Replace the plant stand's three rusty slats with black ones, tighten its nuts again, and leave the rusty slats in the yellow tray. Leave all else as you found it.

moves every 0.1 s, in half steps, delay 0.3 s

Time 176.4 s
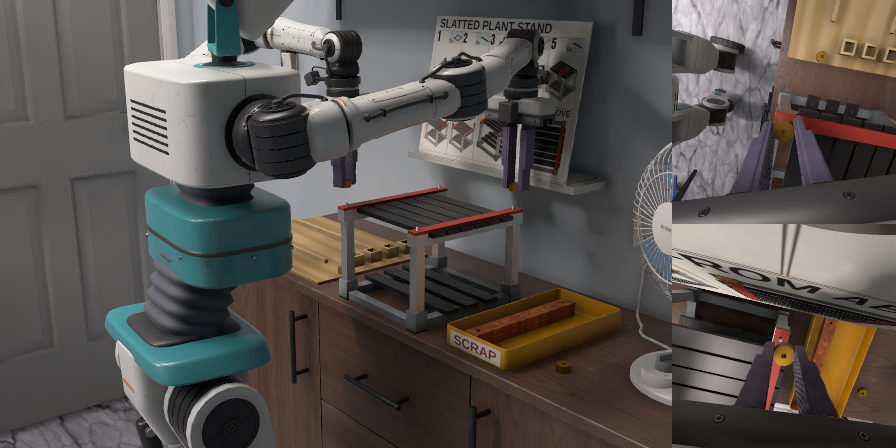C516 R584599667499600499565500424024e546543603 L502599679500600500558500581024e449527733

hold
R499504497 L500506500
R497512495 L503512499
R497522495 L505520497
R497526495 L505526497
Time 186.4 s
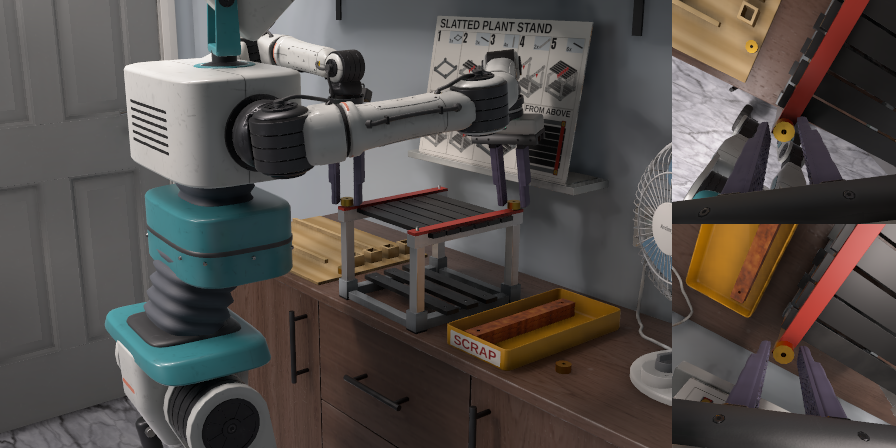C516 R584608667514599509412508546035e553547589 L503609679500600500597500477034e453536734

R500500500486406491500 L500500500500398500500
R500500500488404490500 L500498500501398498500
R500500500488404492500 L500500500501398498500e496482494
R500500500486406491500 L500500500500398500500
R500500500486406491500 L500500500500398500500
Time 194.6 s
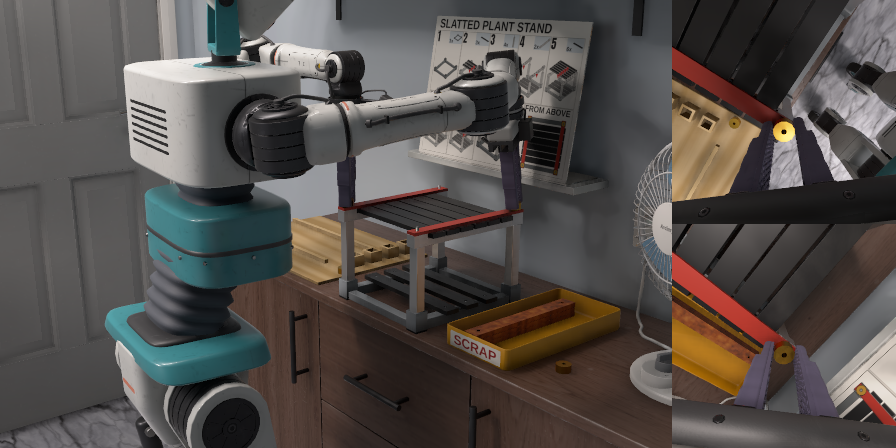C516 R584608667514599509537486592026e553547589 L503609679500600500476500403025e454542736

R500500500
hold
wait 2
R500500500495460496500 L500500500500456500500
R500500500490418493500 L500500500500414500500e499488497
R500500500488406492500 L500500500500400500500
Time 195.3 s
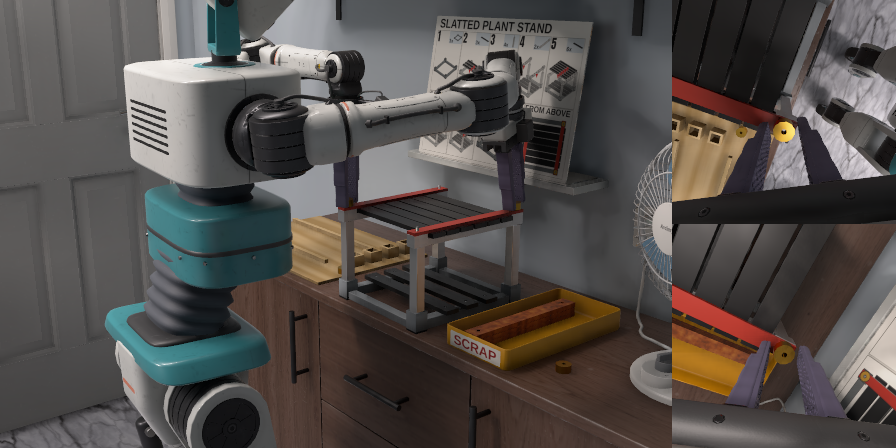C516 R584608667513599509555485582035e553547589 L503609679500600500457500410034e454542736

R500500500488406492500 L500500500500398500500
R500500500488406490500 L500500500500398500500e499486497
R500500500487406489500 L500500500500398500500
R500500500487406489500 L500500500500396500500
R499500502488406492500 L500500500498396499500e496486499
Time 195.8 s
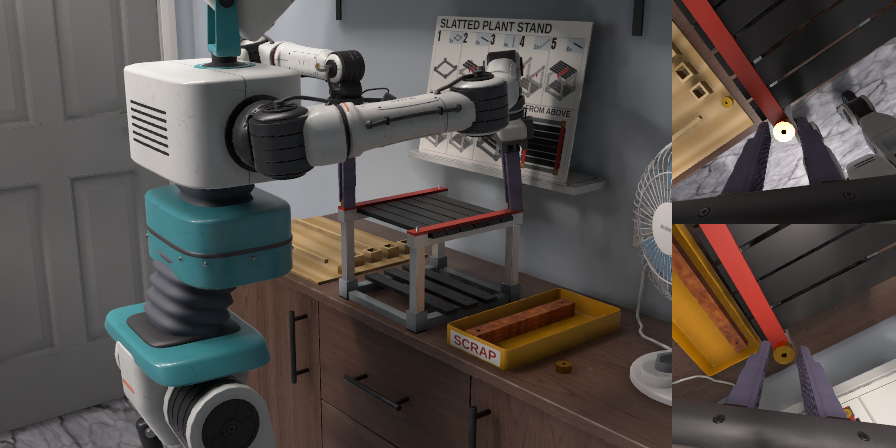C516 R584608667513599509491492599035e553547589 L503609679500600500526500403034e453540735

R500500500488404492500 L500500500500398500500
R500500500486404491500 L500500500500398500500
R500500500486406491500 L501500498500398500500
R500500500488406492500 L500500500500398500500e494482498
R500500500488406492500 L500500500500398500500
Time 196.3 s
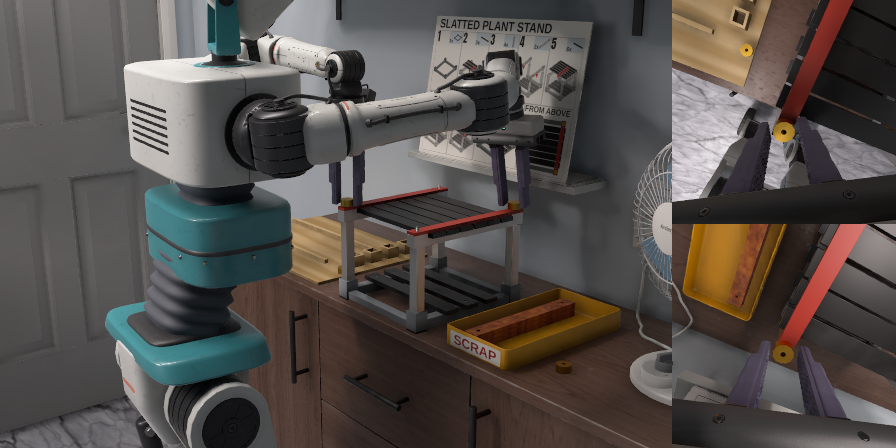C516 R584608667514599510416506554035e553547589 L503609679500600500595500468034e453536735

R500500500488406490500 L500500500500398500500
R500500500488406490500 L500498500500398500500
R500500500486406491500 L500500500500398500500e495480496
R500500500486406491500 L500500500501398498500
R500500500486406491500 L498500499500398500500
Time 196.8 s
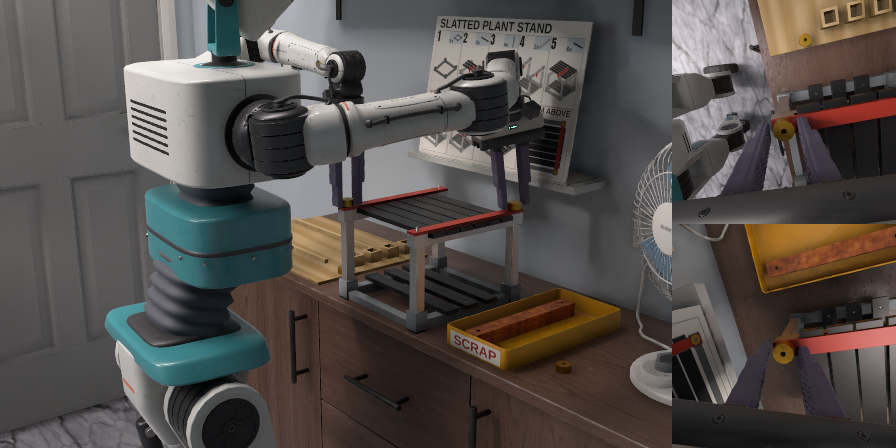C516 R584608667514599510407516467035e553547589 L503609679500600500579500561034e453533734

R500500500488404492500 L500500500500398500500
R500500500488410492489 L500500500500404500489
R500500500492442493500 L500500500500438500500e501484492
R500500500497482497500 L500500500500480500500
R500500500505532504500 L500500500500536500500
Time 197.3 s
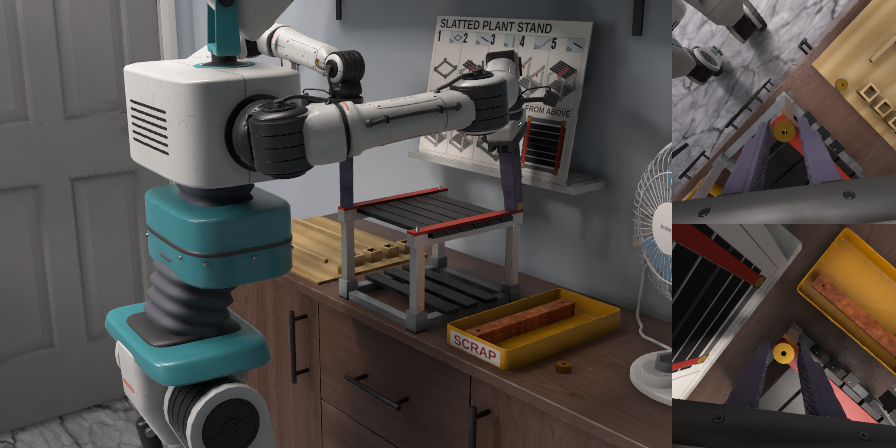C516 R584608667513599510471513405035e553547589 L503609679500600500494500600034e452528732

R500500500510576507500 L500500500500582500500
R500500500512592508500 L500500500500600500500
R500500500514594509500 L500500500500602500500
R500500500514596509500 L500500500500602500500e501512504
R502500501514596509497 L500500500500602500500
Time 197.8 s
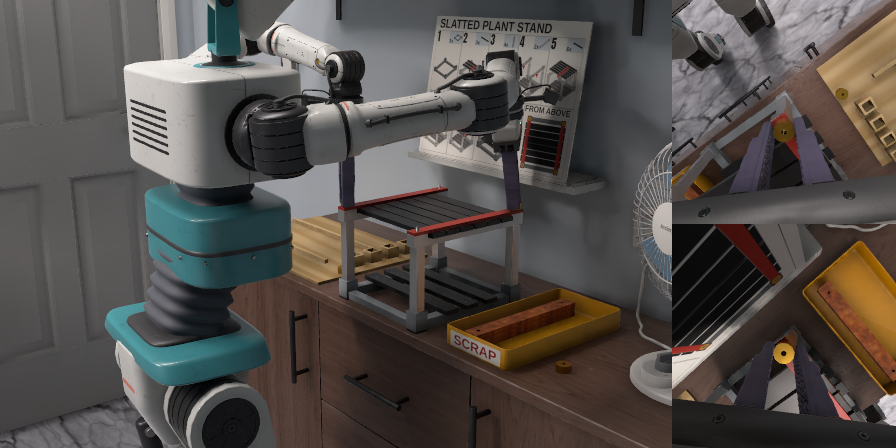C516 R584608667514599509469513406026e553547589 L503609679500600500497500600025e452528732

R502500501514594509500 L500500500500602500500
R500500500514594509500 L500500500500602500500
R500502500514594509500 L500500500500602500500e501512503
R500502500512594508500 L500500500500602500500
R500502500512596508500 L501500498500602500500
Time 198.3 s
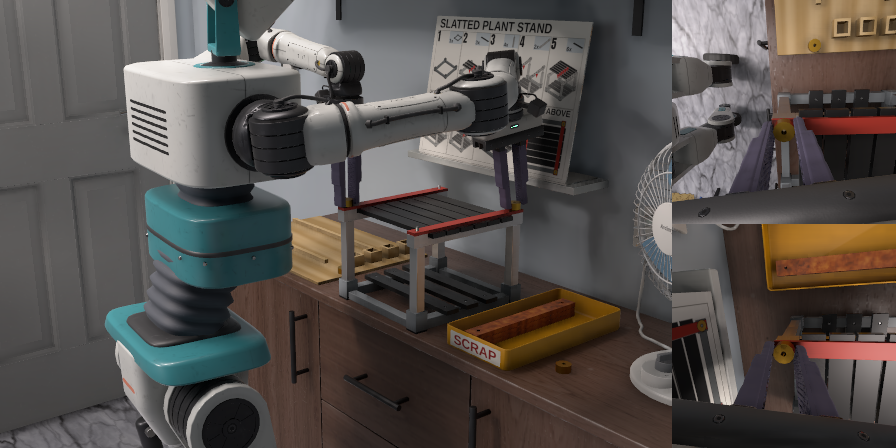C516 R584608667513599509406516469026e553547589 L503609679500600500581500559025e452533734

R500502500514596509500e501492498 L500500500500602500500
R501500498514594509500 L500500500500604500500
R501500498512594508500 L500500500500604500500e499508504
R500500500512594508500 L500500500500602500500
R500500500514594509500 L500500500500602500500
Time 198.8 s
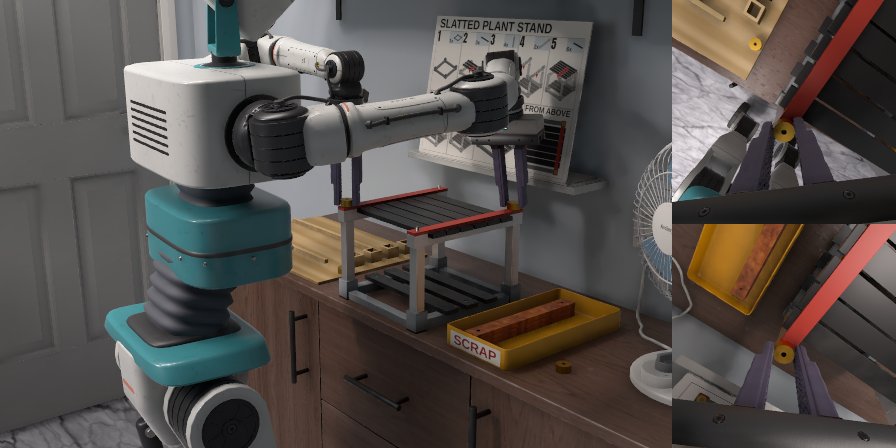C516 R584608667514599509418506556025e553547589 L503609679500600500594500466025e453537735

R499498502514594509500 L500500500499602502500
R499498502514596509500 L501500498500602500500e502506501
R499498502514596509500 L501500498500602500500
R500500500514588509509 L500500500500596500509
R500500500509558505500 L500500500500564500500
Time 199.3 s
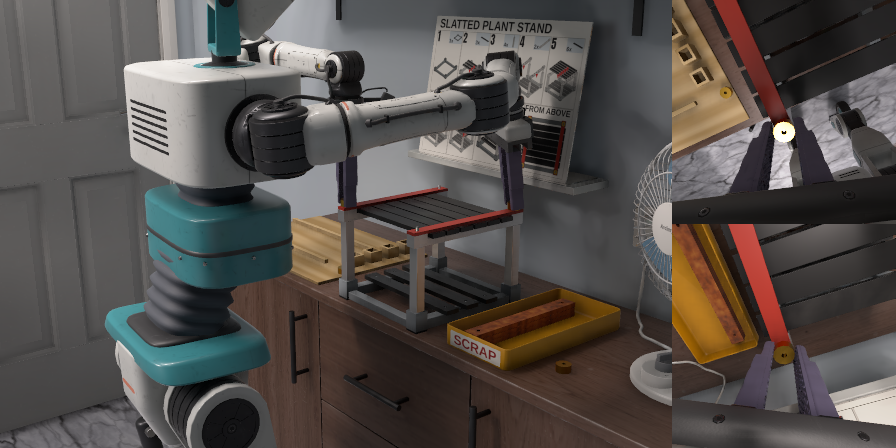C516 R584608667514599509493492599025e553547589 L503609679500600500524500403025e453541735

R500500500504518501500 L500500500500520500500
R500500500497468497500 L500500500500464500500
R500500500492426493500 L500500500500420500500
R500500500488408492500 L500500500500400500500e499486497
R500500500486406491500 L498500499500398500500
